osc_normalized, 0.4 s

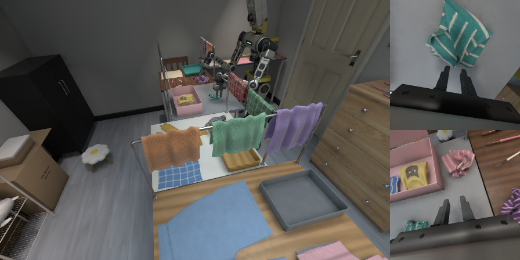R 522 -173 960, 57 0 -82, -1 -100 -1, 26. L 416 128 837, 3 1 -100, -100 -8 -4, 26. Base. Camera 883 1452 1583, -12 -76 -64, -98 21 -6

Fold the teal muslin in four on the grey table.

[0.000, 0.000, 0.000, 0.000, 0.000, 0.000, 0.54, -0.013, -0.010, -0.112, 0.008, 0.026, -0.137, 0.53, 0.000, 0.000, 0.000]
